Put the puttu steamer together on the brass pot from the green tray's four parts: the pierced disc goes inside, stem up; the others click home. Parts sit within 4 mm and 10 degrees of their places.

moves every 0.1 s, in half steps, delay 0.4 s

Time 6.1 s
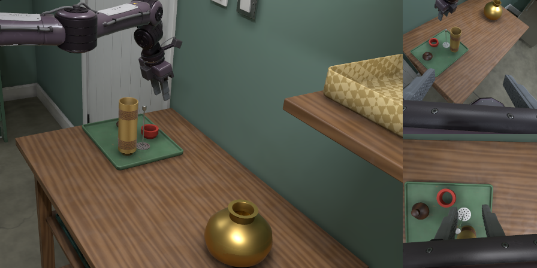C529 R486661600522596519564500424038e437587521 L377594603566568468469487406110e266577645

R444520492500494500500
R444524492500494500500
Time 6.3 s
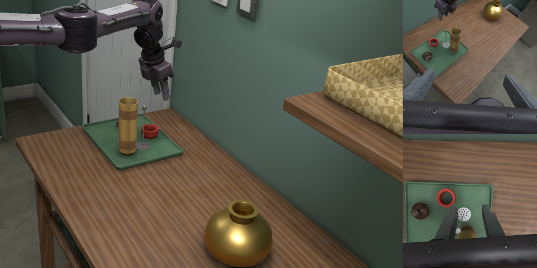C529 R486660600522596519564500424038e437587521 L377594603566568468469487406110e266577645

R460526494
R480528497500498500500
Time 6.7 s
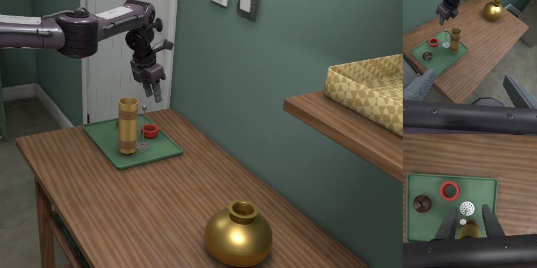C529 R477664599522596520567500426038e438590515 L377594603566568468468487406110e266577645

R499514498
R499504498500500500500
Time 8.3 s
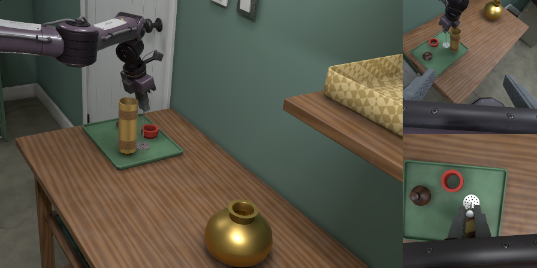C529 R473672598521596520569500427012e438593514 L377594603566568468469487406110e266577645

R499430498
R498406500
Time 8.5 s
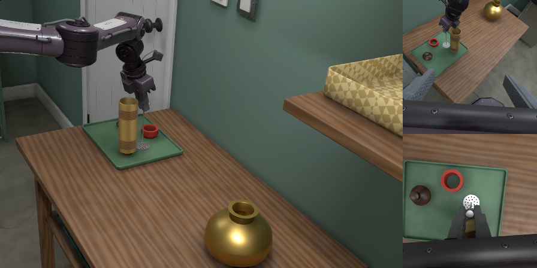C529 R473672598521596520569500427012e438593514 L377594603566568468469487406110e266577645

R496396499e497444512
R496392499e495426513
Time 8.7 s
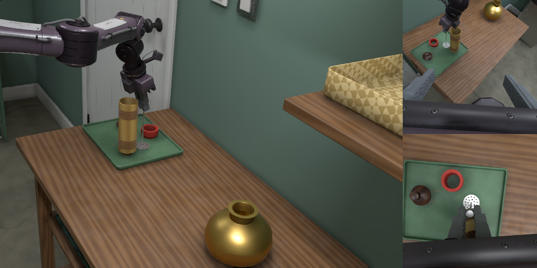C529 R473669598521596520569500427012e438592513 L378594603566568468469487406110e266577645

R498390500e490420516
R496392499e484418514
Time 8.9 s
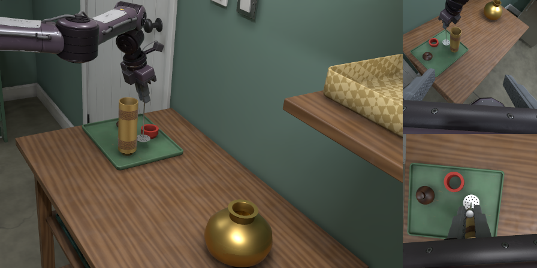C529 R473662598521596520569500427012e439590513 L378594603566568468468487406110e266577645

R492394498e479418511
R481402495e477426509
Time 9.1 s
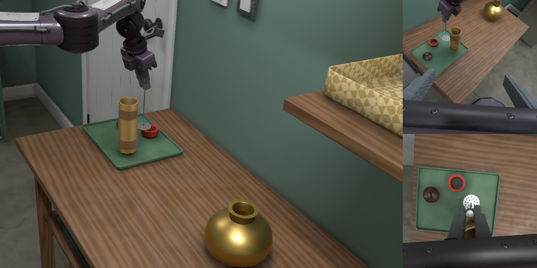C529 R473647598521596521569500427012e438580513 L377594603566568468469487406110e266577645

R466416495e474430504
R450446495e478442496
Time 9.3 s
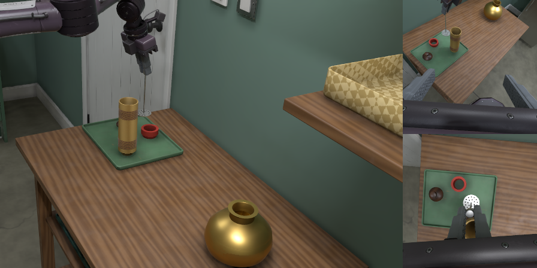C529 R472635599521596520569500427012e437570514 L377594603566568468469487406110e266577645

R437474494e484458492
R442498493e487472493
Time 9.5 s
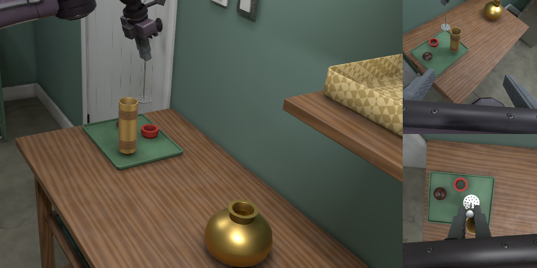C529 R471624598521596520569500427012e435562514 L377594603566568468469487406110e266577645

R456508495e491484496
R476508498e495494503
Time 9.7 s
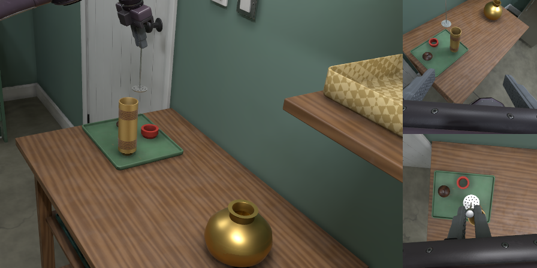C529 R467618598522595520568500427012e433558513 L377594603566568468468487406110e266577645

hold
R499500498
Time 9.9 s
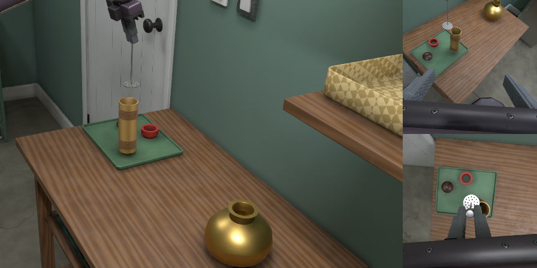C529 R459617598522595520568500427012e431551511 L377594603566568468468487406110e266577645

hold
hold
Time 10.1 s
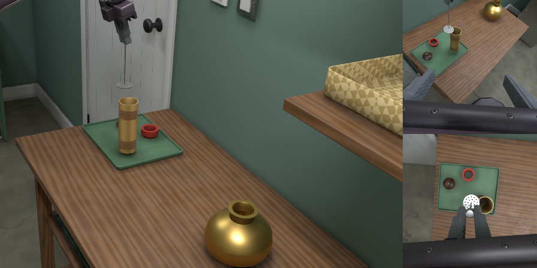C529 R456618597522596520568500427012e430550510 L377594603566568468469487406110e266577645

hold
R511504474e500494484
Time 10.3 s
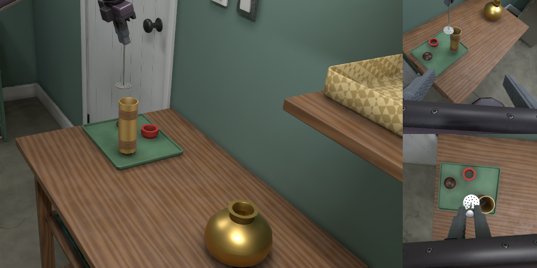C529 R456619598521596520569500427012e430550510 L377594603566568468469487406110e266577645

R523512450e504494462
R525516451
R521520460
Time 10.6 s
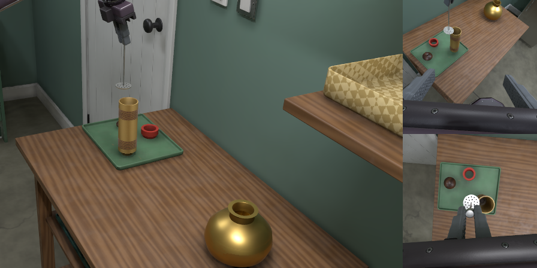C529 R456618597521596520569500427012e430550510 L377594603566568468469487406110e266577645

R510524478
R501528494
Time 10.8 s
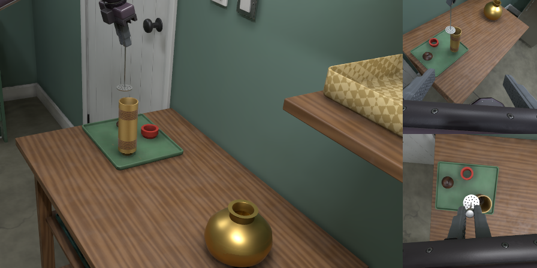C529 R458620594522596520568500427012e430550508 L377594604566568468469487406110e266577645

R496534499
R496544499
